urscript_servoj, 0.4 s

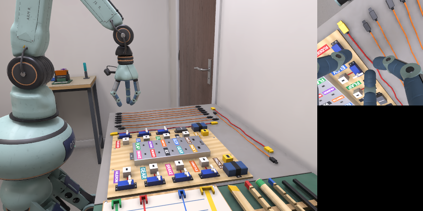R joints 3 1 133 1 38 -31, 309 -18 125, -2 0 -100, 89 46 -1, 27, tips 0 -37 147, 12 7 147, -12 7 147. Torso joints 270. Base. Camera 302 -831 367, 15 94 -31, 98 -17 -4
servoj([0.0576, 0.0249, 2.3194, 0.0171, 0.6718, -0.5460])
rq_move(207)
set_thumb([0.000, -0.037, 0.147])
set_index([0.012, 0.007, 0.147])
set_middle([-0.012, 0.007, 0.147])
set_torso([0.270])
set_base([0.000, 0.000, 0.0000])

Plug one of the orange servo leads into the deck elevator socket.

servoj([0.0427, 0.1423, 2.4082, 0.0262, 0.4713, -0.0382])
set_index([0.011, 0.006, 0.146])
set_middle([-0.011, 0.006, 0.146])
set_base([0.000, 0.000, 0.0001])
